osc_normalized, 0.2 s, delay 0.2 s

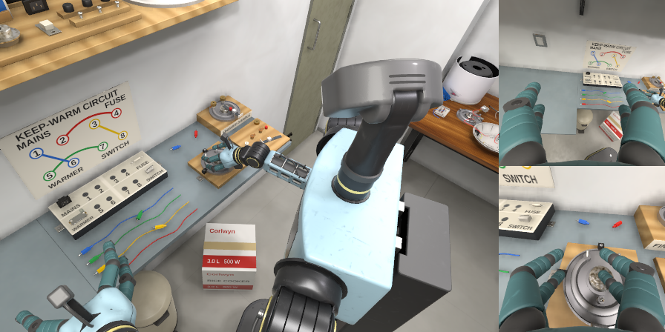R 486 -347 75, 81 -16 -56, -20 -98 -1, 49, tips 19 -33 131, 19 33 131, -19 33 131, -19 -34 131. L 384 316 486, 81 -37 -46, -35 -93 12, 112, tips 19 66 131, 19 -66 131, -19 -66 131, -19 66 131. Base. Camera 124 412 976, 18 -64 -75, -93 -36 8

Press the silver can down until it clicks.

[-0.005, 0.006, -0.030, 0.000, 0.000, 0.000, 0.12, 0.000, 0.000, 0.000, 0.000, 0.000, 0.000, 0.000, 0.000, 0.000, 0.000, 0.000, 0.000, -0.005, 0.004, 0.000, 0.000, 0.000, 0.000, -1.00, 0.000, 0.000, 0.000, 0.000, 0.000, 0.000, 0.000, 0.000, 0.000, 0.000, 0.000, 0.000, 0.000, 0.000, 0.000]
